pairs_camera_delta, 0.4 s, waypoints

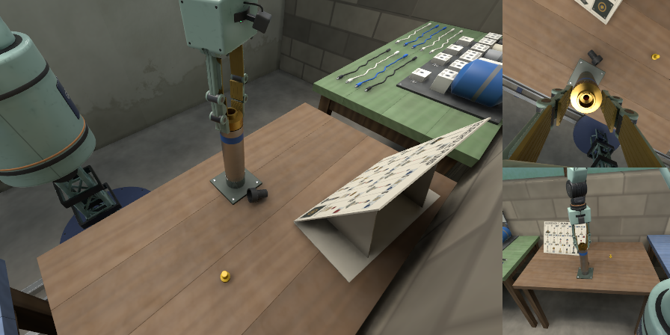R -50 -125 550, 0 67 74, -47 66 -59, 58. Camera 584, 0 -67 -74

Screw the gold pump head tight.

position x=+0 y=+0 z=+0 rotation rx=+0.1 ry=+25.3 rz=+28.1 grip=-9
